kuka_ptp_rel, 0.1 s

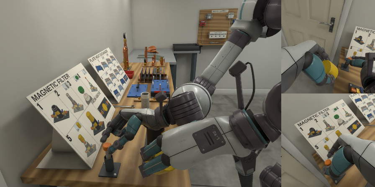R joints 63 -1 -49 82 -32 -88 136, 878 94 109, 79 23 -56, 27 -96 0, 22, tips 21 29 153, 22 87 155, 9 55 83. L joints 129 65 -125 106 63 -18 86, 772 266 178, 12 -63 -77, -98 -18 0, 50, tips 21 -23 153, 30 -92 154, 6 -94 154. Torso joints 464. Base. Camera 900 554 457, -25 -89 -39, -96 28 -3

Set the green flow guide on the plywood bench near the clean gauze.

R: PTP_REL {A1 -0.27, A2 1.43, A3 -0.29, A4 3.13, A5 1.42, A6 -0.73, A7 -1.83}
R: GRIP(34.8)
R: SET_thumb({thumb_x 0.0, thumb_y -2.1, thumb_z 0.0})
R: SET_index({index_x -0.3, index_y 1.9, index_z -0.2})
R: SET_middle({middle_x 0.0, middle_y -0.5, middle_z 3.2})
L: PTP_REL {A1 0.03, A2 0.01, A3 0.06, A4 0.07, A5 -0.09, A6 -0.10, A7 0.09}
L: GRIP(35.0)
